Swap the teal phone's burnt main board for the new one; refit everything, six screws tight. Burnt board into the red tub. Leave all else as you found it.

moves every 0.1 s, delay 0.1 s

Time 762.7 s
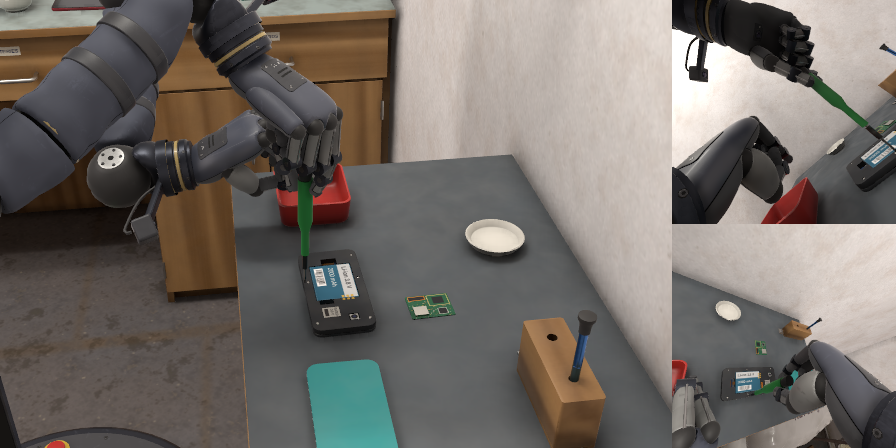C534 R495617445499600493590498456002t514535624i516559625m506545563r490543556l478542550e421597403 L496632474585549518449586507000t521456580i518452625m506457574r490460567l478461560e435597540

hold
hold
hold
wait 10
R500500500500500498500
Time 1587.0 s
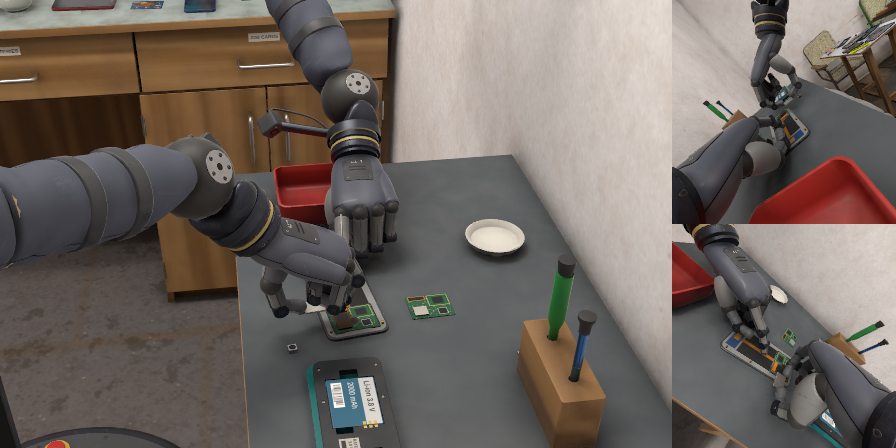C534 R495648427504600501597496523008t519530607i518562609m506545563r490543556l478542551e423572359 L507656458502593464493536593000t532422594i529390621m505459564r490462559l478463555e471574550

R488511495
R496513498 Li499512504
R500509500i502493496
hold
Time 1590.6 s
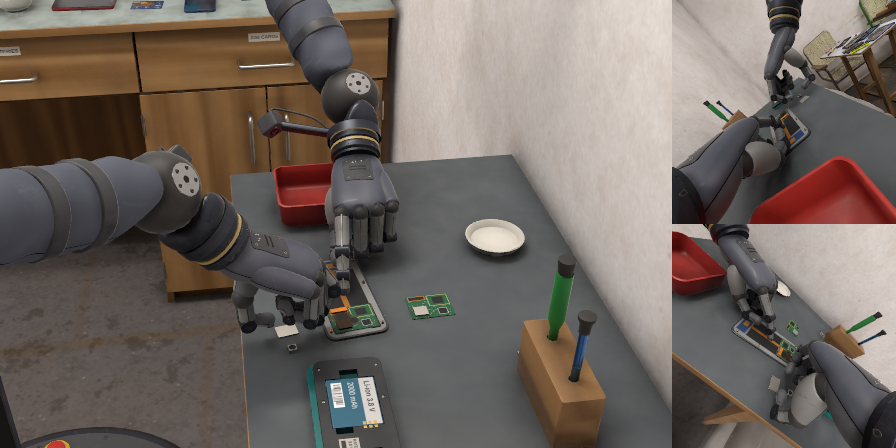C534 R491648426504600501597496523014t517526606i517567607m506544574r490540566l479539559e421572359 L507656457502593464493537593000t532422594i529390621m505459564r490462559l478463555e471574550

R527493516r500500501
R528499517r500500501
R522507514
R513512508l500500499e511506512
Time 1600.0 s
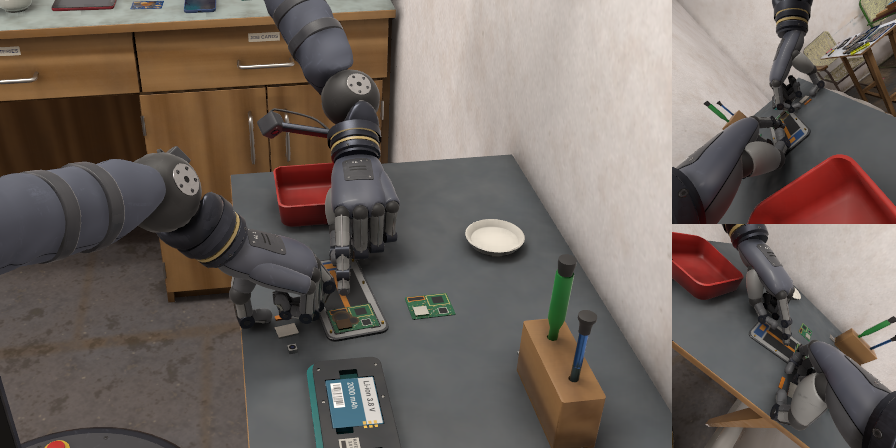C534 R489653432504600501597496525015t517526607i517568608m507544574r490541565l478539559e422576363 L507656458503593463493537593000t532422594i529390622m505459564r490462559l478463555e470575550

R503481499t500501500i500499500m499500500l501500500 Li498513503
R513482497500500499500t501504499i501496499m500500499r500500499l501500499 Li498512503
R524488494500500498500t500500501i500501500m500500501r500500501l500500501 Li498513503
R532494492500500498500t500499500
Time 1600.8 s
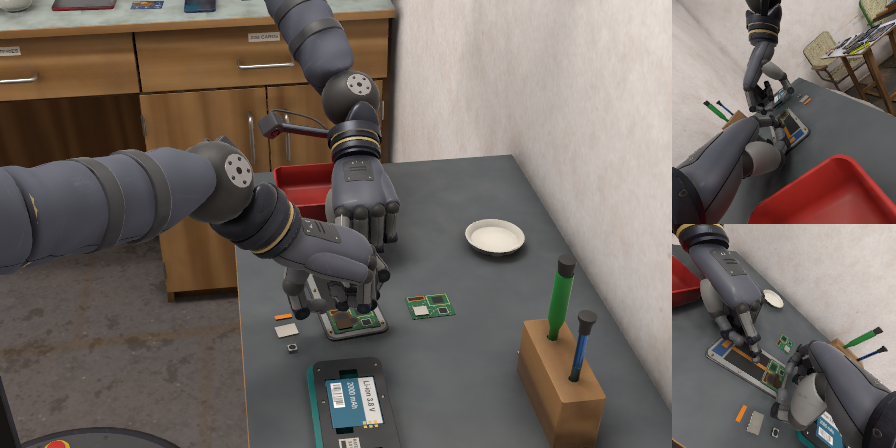C534 R504648428508600502596492525012t517528606i518566607m506544575r490541566l479539560e428573362 L507656457502593463493537593000t532422594i529390621m505459564r490462559l478463555e471575550

R503504499
Re502498499
hold
Li498514505
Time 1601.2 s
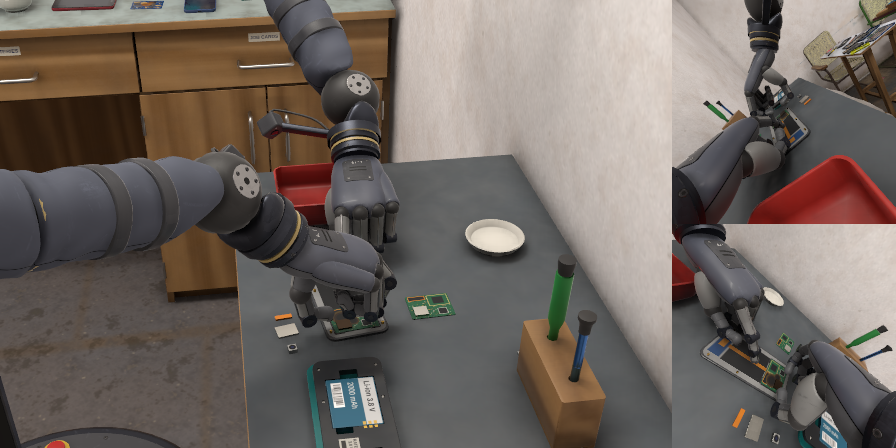C534 R505649428508600502596491525012t517528606i518566607m506544575r490541566l479539560e429574363 L507656457503593463493537593000t532422594i529390621m505459564r490462559l478463555e471575550

hold
R500504500
R501507500
R501507500 Li499513504
R501505500
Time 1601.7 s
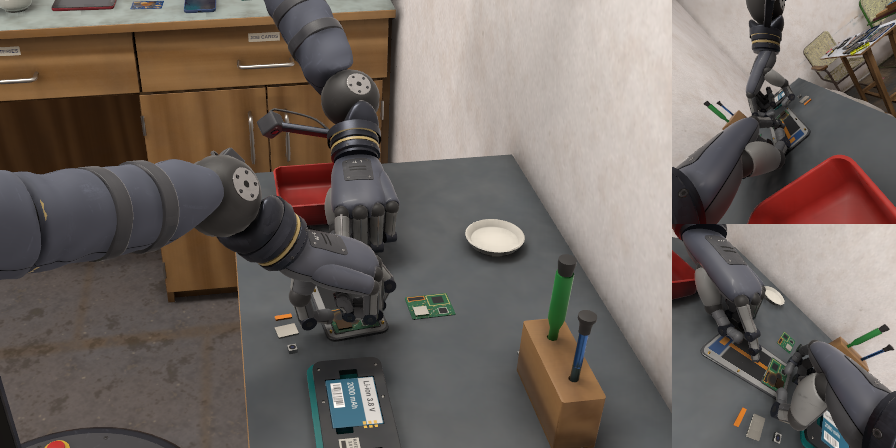C534 R505651428508600502596492525012t517528606i518566607m506544575r490541566l479539560e429574364 L507656457503593463493537593000t532422594i528390622m505459564r490462559l478463555e470575550

R501505500
R501504500
hold
R501501499 Li499512503
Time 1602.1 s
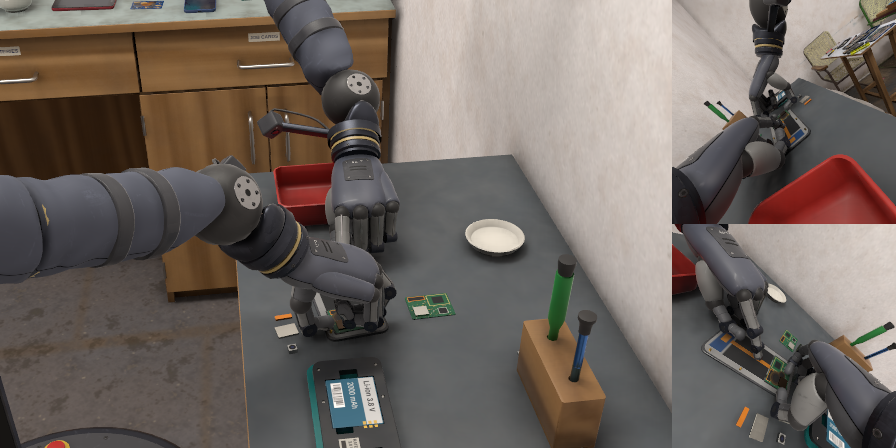C534 R505652428508600502596492525012t517528606i518566607m506544575r490541566l479539560e429575365 L507656458503593463493537593000t532422594i529390622m505459564r490462559l478463555e470575550

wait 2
Rt500499501 Li498513504
Rt500504501i500496501 Li498513504
hold
Rt500504500i500495500
Rt500503500i501494500 Li499514504
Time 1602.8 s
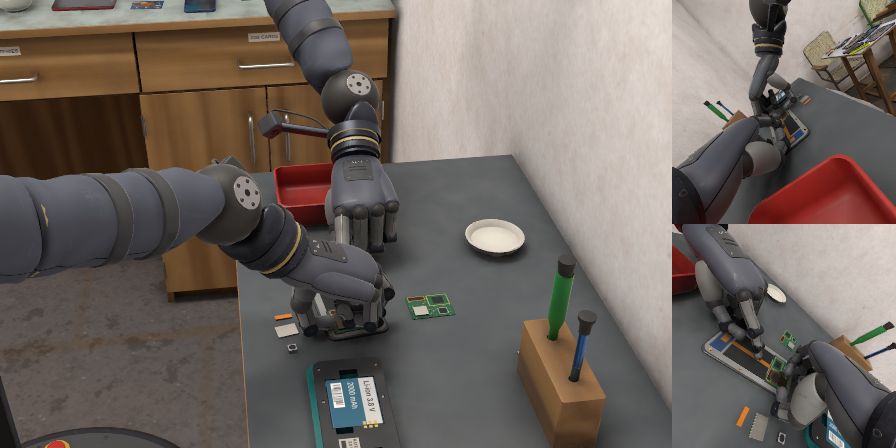C534 R505652428508600502596492525009t518530606i518564608m506544575r490541566l479539560e429575365 L507656458503593463493537593000t532422594i529390621m505459564r490462559l478463555e470575550

Ri501494500
Ri501495500
Rt500502500i501494499
R501502500t500505497i501493496m500500498r500500499l500500498
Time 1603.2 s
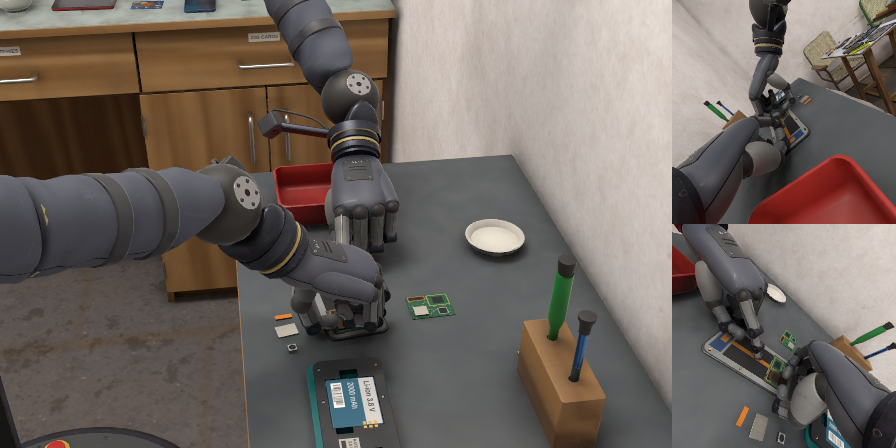C534 R505652428508600502596491525003t518532607i519558609m506544575r490541566l479539560e429575365 L507656457503593463493537593000t532422594i529390621m505459564r490462559l478463555e470575550

Rt501513493i502487491m500500497r500500497l501500497
Rt502519488i504482486
Rt501518489m500500497r500500497l501501497
Rt501520488i500480486m500500497r500500497
Rm500500497l501500497 Li498514504
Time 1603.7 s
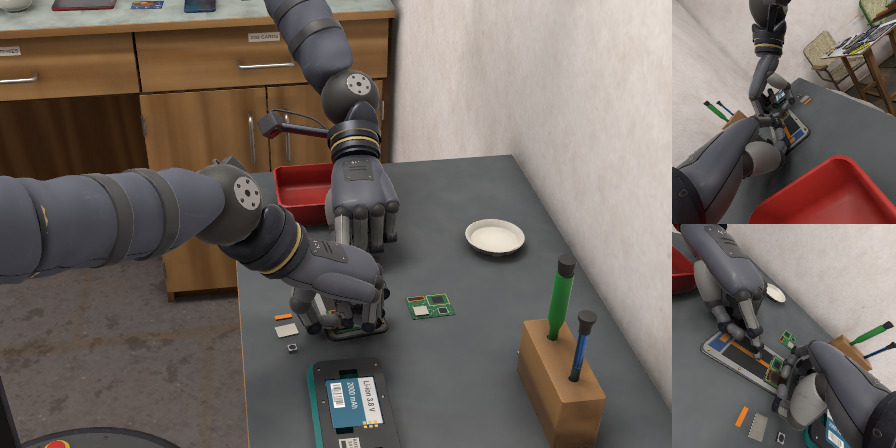C534 R505652428508600502597492525003t517533606i519558609m506544571r490541563l479539556e429575365 L507656457503593463493537593000t532422594i529390621m505459564r490462559l478463555e470575550

Rm500500497r500500497l500500498
hold
Rm500500497r500500497l500500498
hold
Rm500500497r500501497l500501498 Li499514504
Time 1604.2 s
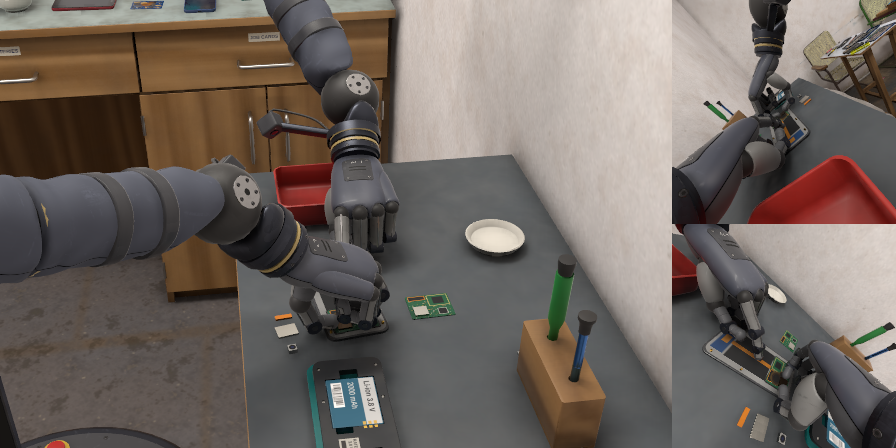C534 R505652428508600502596492525003t517533607i518558609m507544566r490540558l479539553e429575365 L507656457503593463493537593000t532422594i528390621m505459564r490462559l478463555e470575550

hold
hold
Rm500501498r499501499l500501499
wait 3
R502501498
R502500498
R502499499 L500509502
hold
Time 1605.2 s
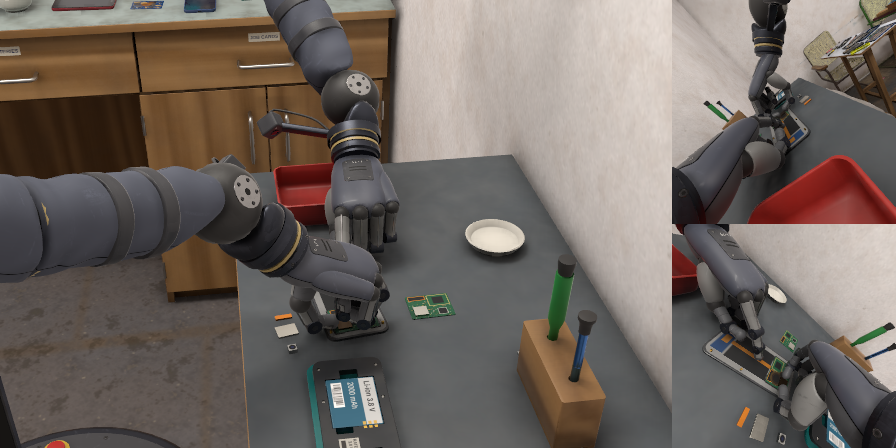C534 R505652428508600502596492525003t517533607i518558609m507545563r490542556l478541551e429575365 L507656457503593463493537593000t532422594i529390621m505459564r490462559l478463555e471575550

R501498499
R501497498 L500509502
R502497499
R502496499
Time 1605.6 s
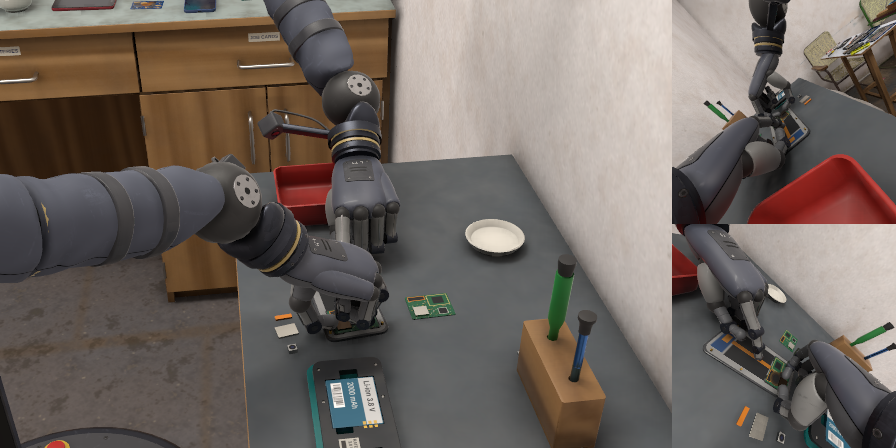C534 R505652428508600502596492525003t517533607i518558610m507545563r490542556l478541551e429574364 L507656457502593463493537592000t532422594i529390621m505459564r490462559l478463555e470575550

hold
Li498515505
R501497500 Li498516505
R501497500
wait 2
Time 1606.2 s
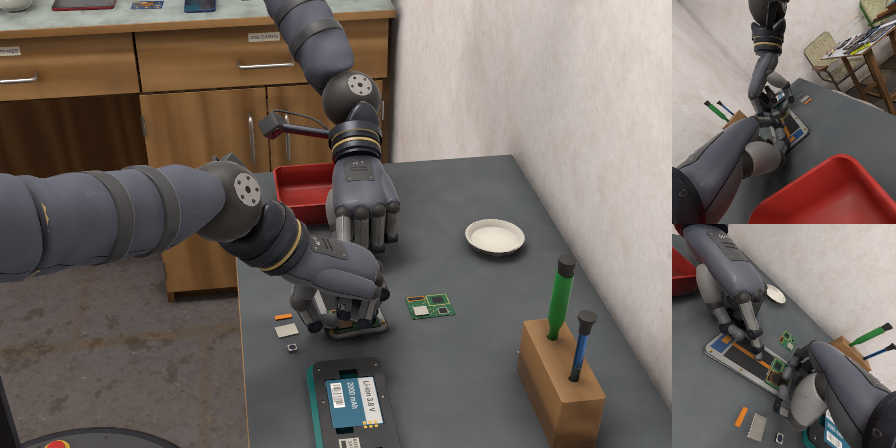C534 R505651428508600502596492525003t517533607i518558610m507545563r490542556l478541551e429574364 L508656457502593462493538592000t532422594i529389621m505459564r490462559l478463555e470575550

R501497500
L499510503i498517505
R501497500
Li498518505
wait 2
R500497500 Li498519505
R500496500
Rt505521486i505480484r500501499
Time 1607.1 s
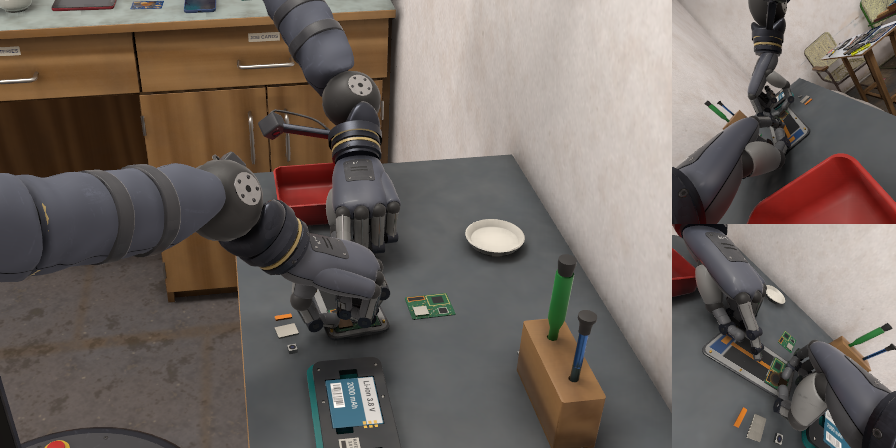C534 R505651428508600502596492525003t517533607i518558610m507545563r490542556l478541551e429574364 L508656457502592462493538592000t532422594i529389621m505459564r490462559l478463555e470575550

R501497500 Li497520505
hold
hold
R501497500 L499511503
R501496500 Li498520505
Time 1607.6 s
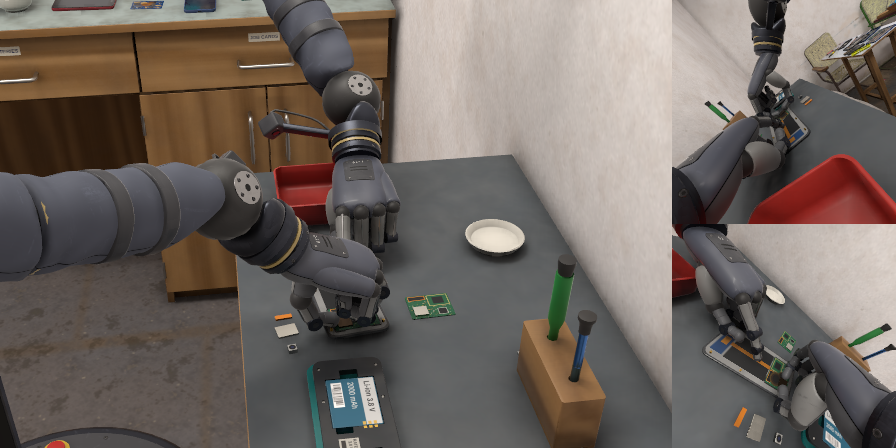C534 R505651428508600502596492525003t517533608i518558610m507545563r490543556l478541551e429574364 L507656457502592462493538592000t532422594i529390621m505459564r490462559l478463555e470575550

Li498519504
hold
hold
Ri505481486
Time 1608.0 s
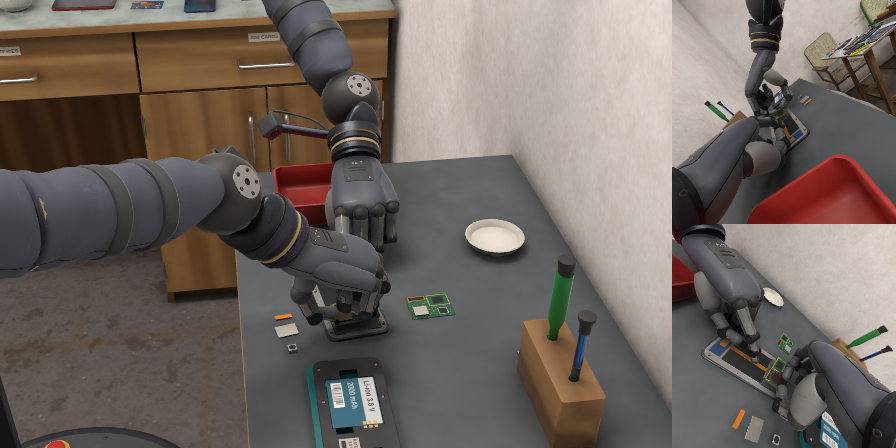C534 R505649428508600502596491525004t518533608i518557609m507545563r490543556l478541551e429574364 L507656457502593462493538592000t532422594i528391621m505459564r490462559l478463555e470575549

Li499519504
hold
Rt503518489i504484489 L500509503
R501500500t503515490i503486491 L500506503
R501499500t503514491i503487492 L500504504
